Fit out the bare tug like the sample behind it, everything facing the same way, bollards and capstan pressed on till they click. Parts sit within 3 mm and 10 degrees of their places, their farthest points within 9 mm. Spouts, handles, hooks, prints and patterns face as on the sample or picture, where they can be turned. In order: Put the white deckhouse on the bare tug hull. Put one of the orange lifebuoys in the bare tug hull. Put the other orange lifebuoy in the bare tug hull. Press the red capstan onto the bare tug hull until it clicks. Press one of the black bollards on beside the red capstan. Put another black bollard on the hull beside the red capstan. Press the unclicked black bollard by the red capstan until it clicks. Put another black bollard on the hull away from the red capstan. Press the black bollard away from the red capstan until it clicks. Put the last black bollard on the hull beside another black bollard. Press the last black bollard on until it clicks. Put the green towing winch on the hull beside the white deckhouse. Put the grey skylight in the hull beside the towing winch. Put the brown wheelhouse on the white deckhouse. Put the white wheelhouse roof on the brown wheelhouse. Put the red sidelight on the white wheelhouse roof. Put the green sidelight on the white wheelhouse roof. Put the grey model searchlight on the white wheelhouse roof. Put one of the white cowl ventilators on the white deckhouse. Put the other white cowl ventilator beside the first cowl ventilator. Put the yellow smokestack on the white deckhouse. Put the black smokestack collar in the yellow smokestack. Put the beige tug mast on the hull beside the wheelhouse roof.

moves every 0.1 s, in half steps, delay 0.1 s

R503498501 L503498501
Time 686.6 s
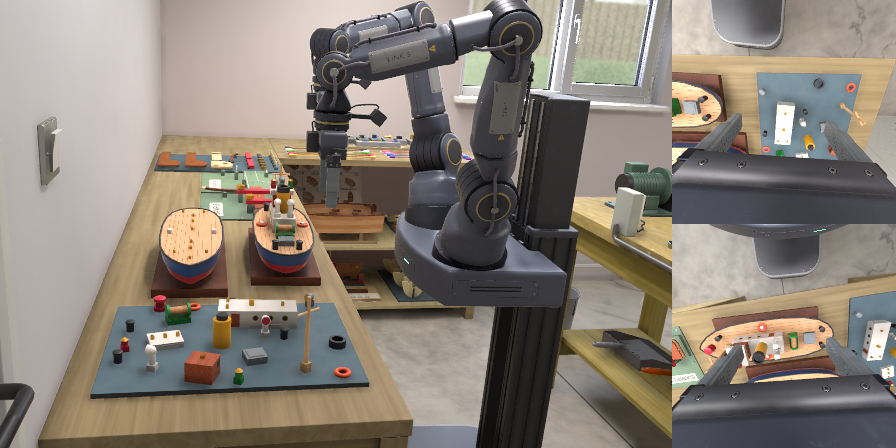C517 R499570629500600500510500401110e553497684 L502581548500600500510500400110e577499544

R503494501 L503494501
R503484501e500486500 L503484501e498486501
R503478501e500476500 L501478502e498476501
R503482501e500478500 L503482501e497478499
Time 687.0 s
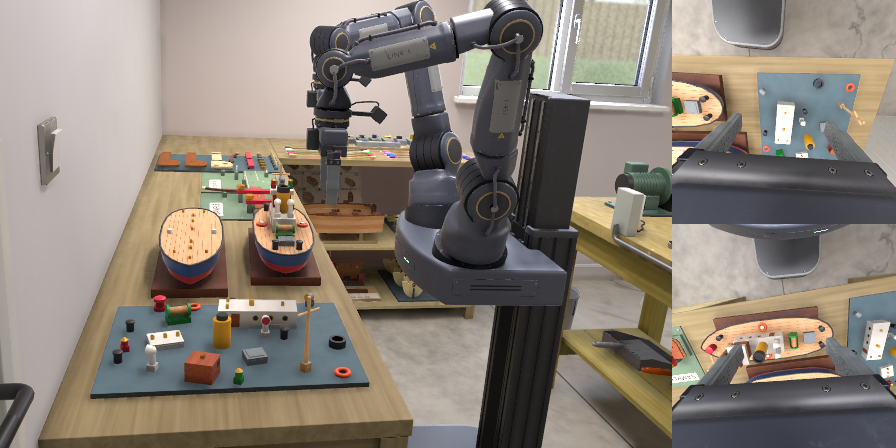C517 R499568629500600500510500401110e553496684 L502578548500600500510500400110e577498544

hold
hold
L501498502
hold
hold
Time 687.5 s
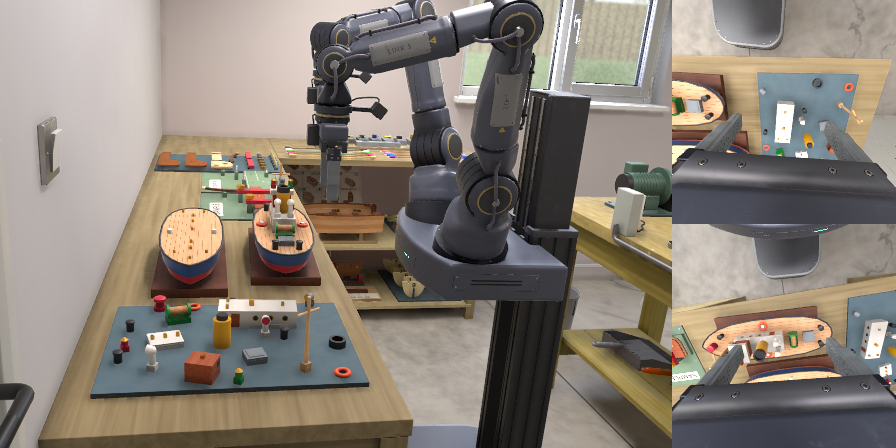C517 R499567629500600500510500401110e553493684 L502577548500600500510500400110e577496544

B503499495
B510496482
B521492465
B530488449
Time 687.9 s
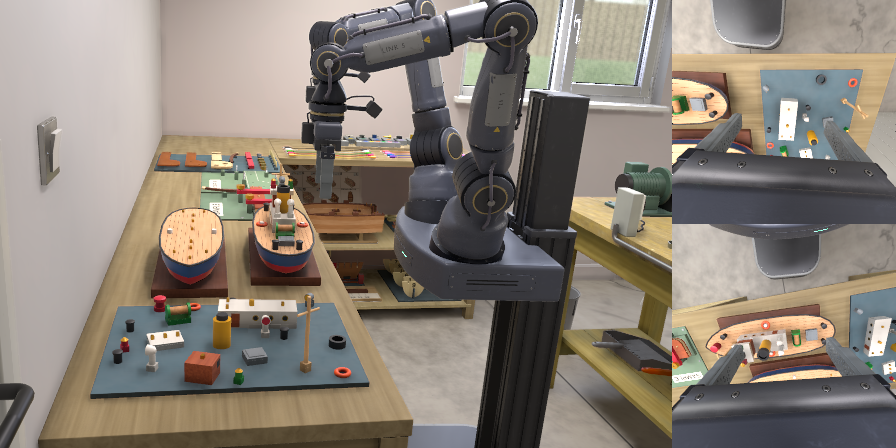C517 R498567632500600500507500400110e552493685 L498577552500600500507500400110e574496545

B537485438
B538485435
R503498501 B535486439
B528489451
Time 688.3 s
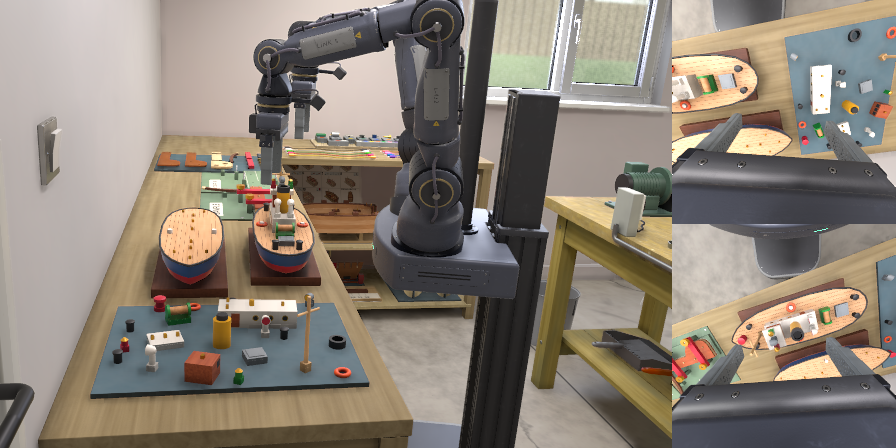C517 R483567657500600500488500401110e548493698 L467577578501600500487500401110e540496557

B519492467
hold
hold
hold
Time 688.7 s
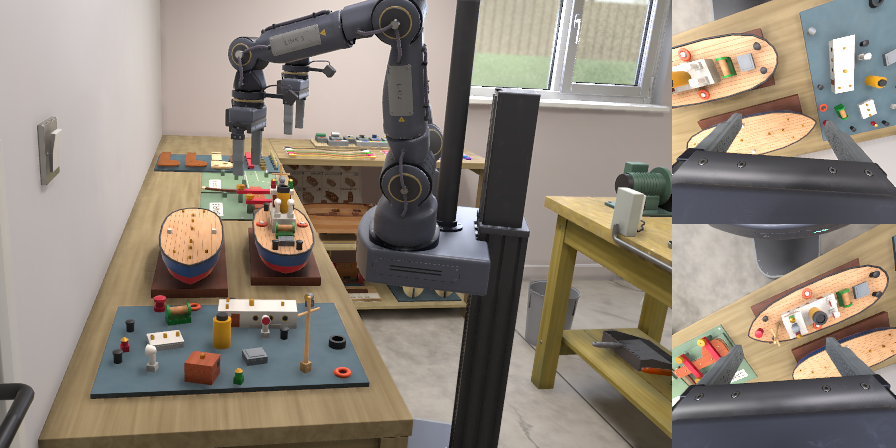C517 R480567665500600500482500402110e547493703 L460577587500600500481500402110e531496562

hold
hold
hold
hold
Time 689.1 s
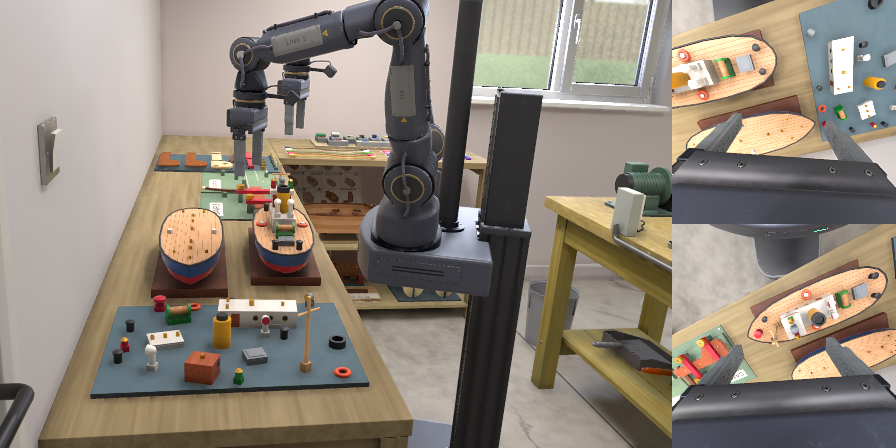C517 R480567664500600500482500402110e547493702 L460577586500600500481500402110e531496562

hold
R502498518500502500500 L505490490500500500462
R498500542500504500500 L507486477500498500500
R499500571500508500500 L513510454500492500500
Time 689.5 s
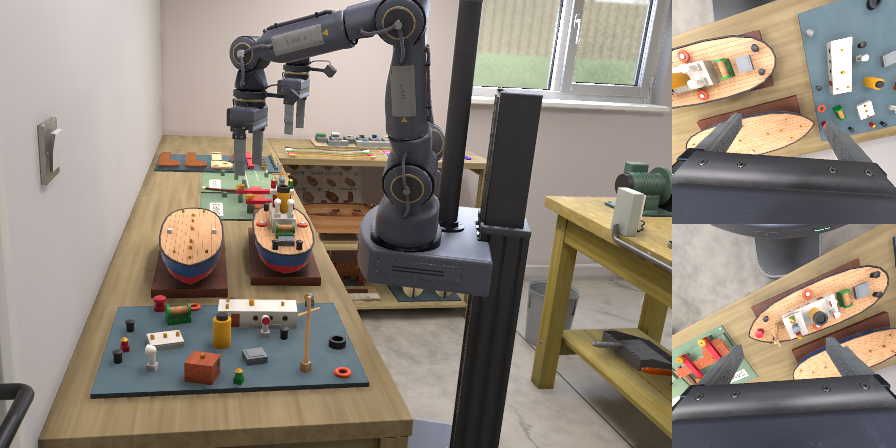C517 R480567666500600500481500402110e547493703 L461576585500600500482500402110e532496561

R501500592500510500500 L520546437500488500500
R508498606500512500500 L523572426500486500500
R515498608500512500500 L522578428498486501500
R522498611500512500500 L520582429498484501500
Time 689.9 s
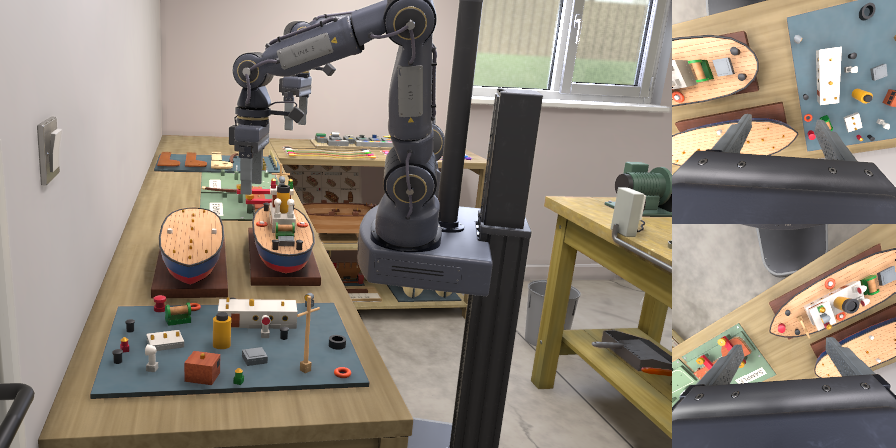C517 R481567685500600500474500403110e553494708 L464586572501600500490501401077e535496560

R528498611500512500500 L520584431500484500500
R538500608500512500500 L520584431501486502500
R545500603500514500500 L520584431499486503500
R553498597503514501500 L520582435498486501500
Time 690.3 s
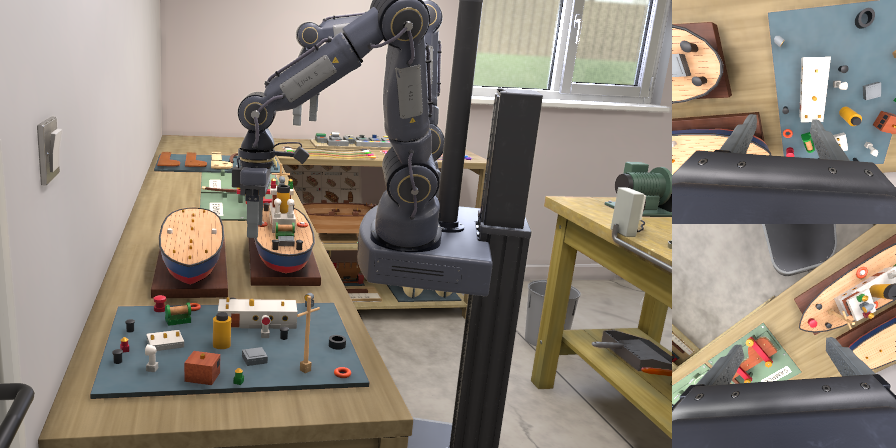C517 R487567708500600499466499406110e563494714 L468604558500600501501501400072e530497559

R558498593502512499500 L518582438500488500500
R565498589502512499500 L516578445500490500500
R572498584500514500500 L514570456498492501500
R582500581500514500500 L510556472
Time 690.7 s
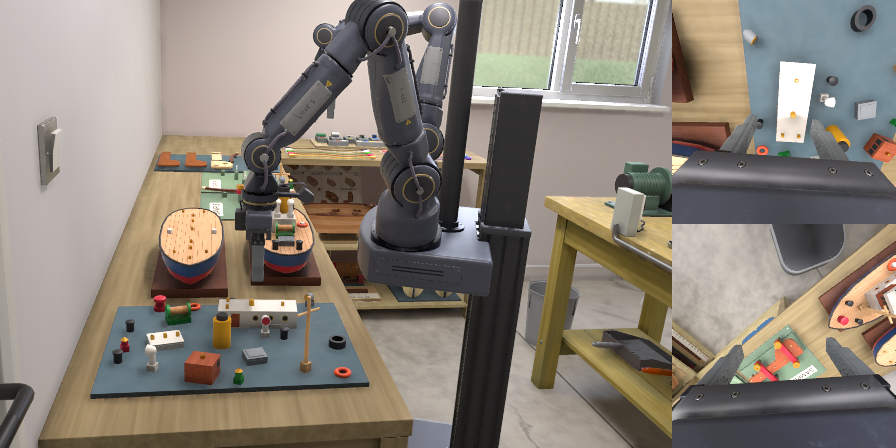C517 R502567729500600500456500410110e578496716 L471623544501600500510500400072e517502556

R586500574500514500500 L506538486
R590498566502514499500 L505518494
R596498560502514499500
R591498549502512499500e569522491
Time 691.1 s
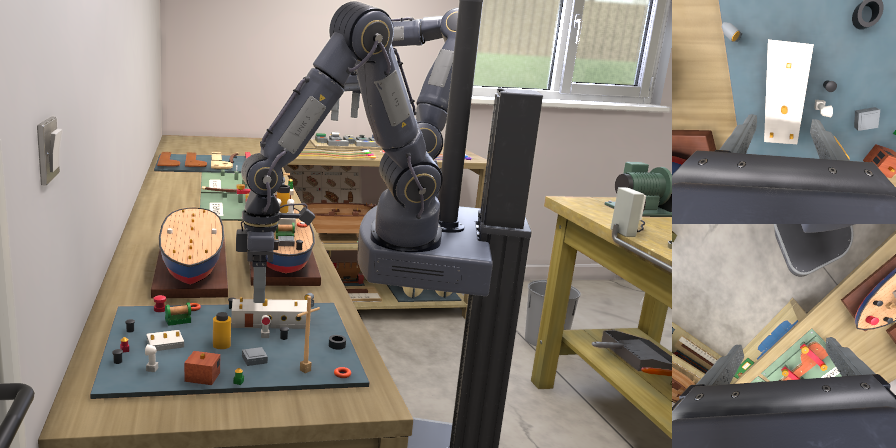C517 R517567741500600500448500414110e588498715 L472628542500600500510500400072e513504554

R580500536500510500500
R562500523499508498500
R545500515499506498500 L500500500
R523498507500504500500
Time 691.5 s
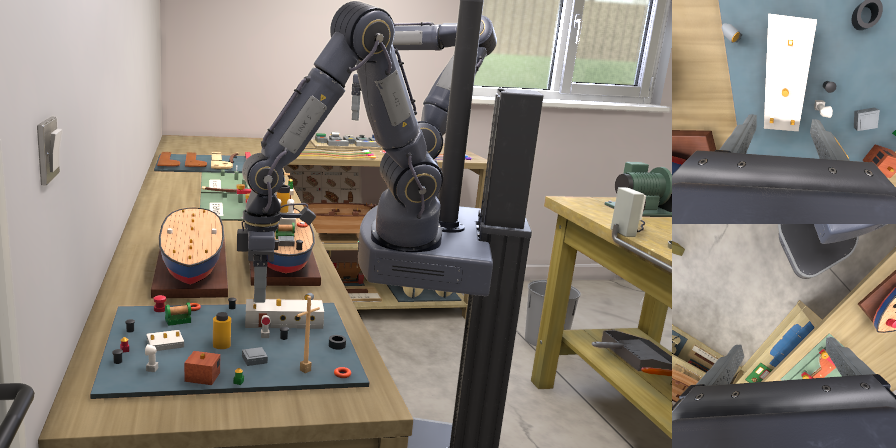C517 R532567748500600500443500418110e601503713 L472628542500600500510500400072e513504555

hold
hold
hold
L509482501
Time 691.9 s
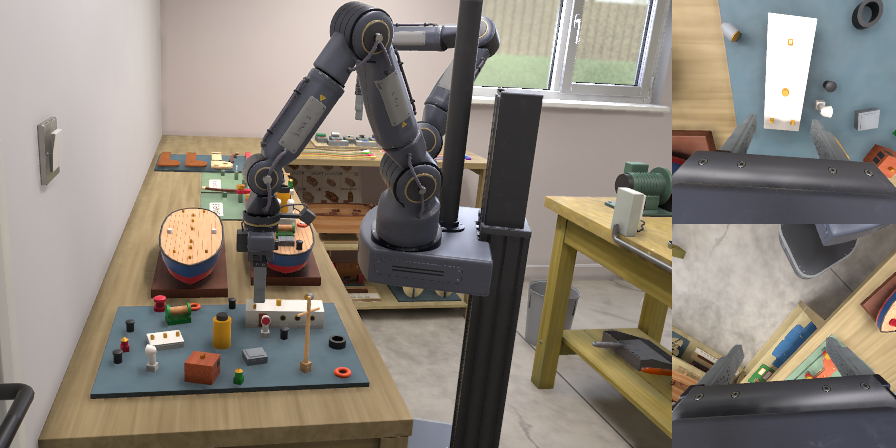C517 R534567748500600500442500419110e603503712 L472628542500600500510500400072e513504555

L522470504
L546480507
L563502508502502499500
L557516508
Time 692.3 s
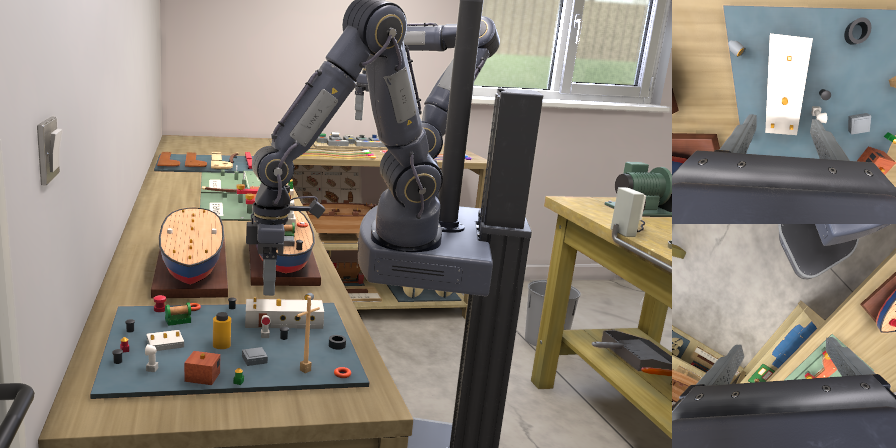C517 R534567748500600500442500419110e603503712 L480625544500600500509500400072e520501555

L535520506
L515514502
L506506500500500500500
L502500499
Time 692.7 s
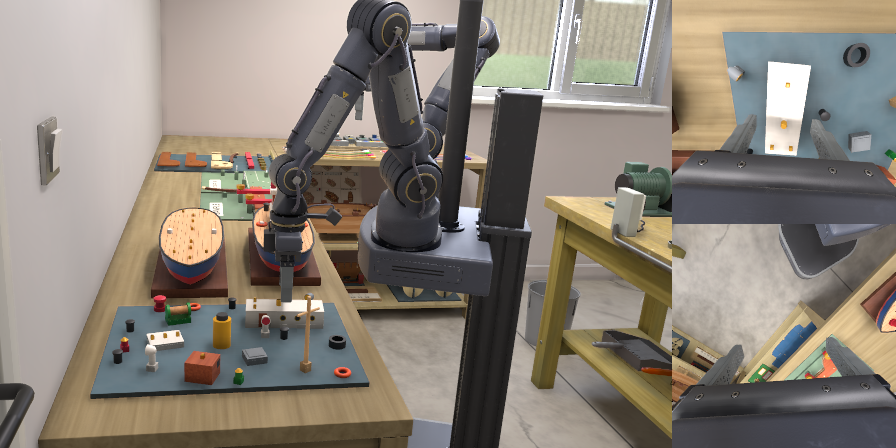C517 R534567748500600500442500419110e603503712 L484628544500600500509500400072e521501555

hold
hold
hold
L500516500
L500534500
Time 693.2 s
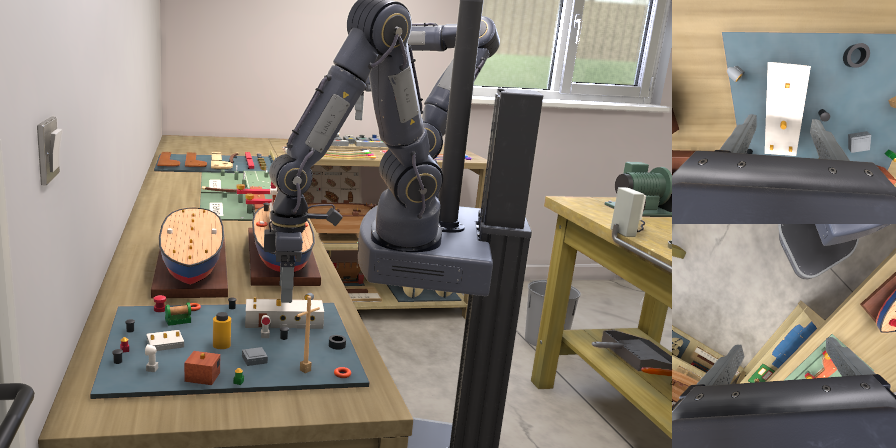C517 R534567748500600500442500419110e603503712 L484629544500600500509500400072e520501555

L500542500
L500538500
L502532499
L502524499
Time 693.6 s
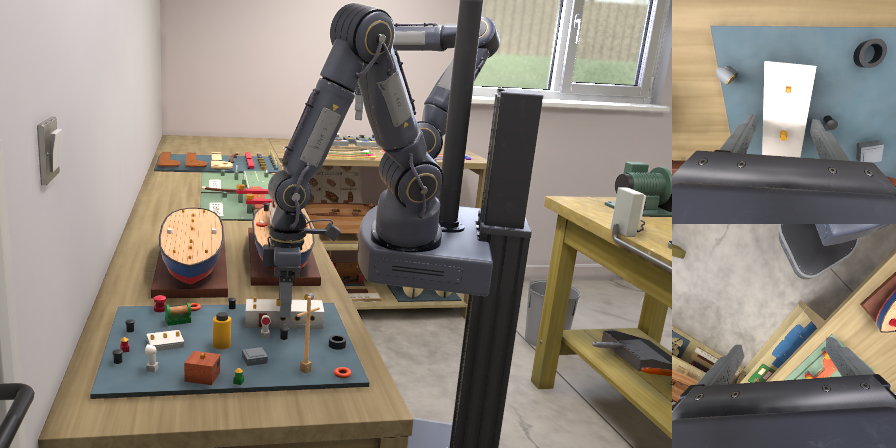C517 R534567748500600500442500419110e603503712 L484636544500600500509500400072e513505553

L502516499
L500510500
hold
hold
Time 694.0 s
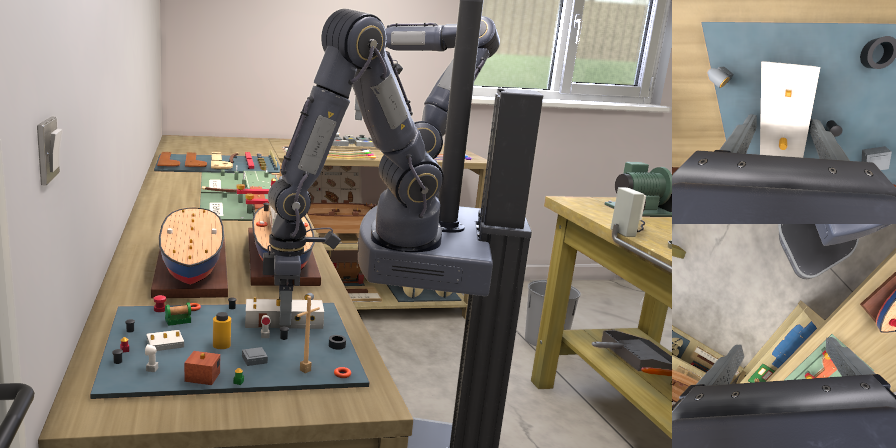C517 R534567748500600500442500419110e603503712 L484640544500600500509500400072e510507552

L502498499
L502498499498500501460
L502498499500500500460
L500500500500500500460
L500500500
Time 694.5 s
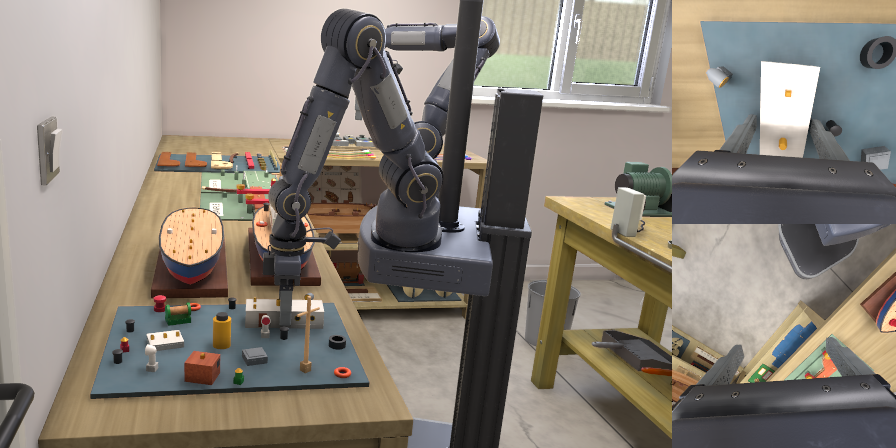C517 R534567748500600500442500419110e603503712 L484640544500600500509500400072e509507552

hold
L503498501500500500460
L503498501500500500490
L502498499500500500490
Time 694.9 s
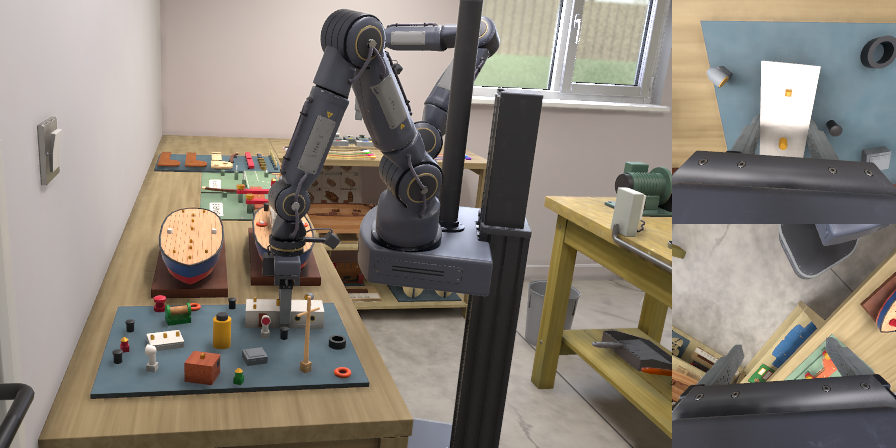C517 R534567748500600500442500419110e603503712 L484640544500600500509500400055e509507552

L500498500500500500490
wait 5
L502498499
hold
L502496499
hold
hold
L503498501
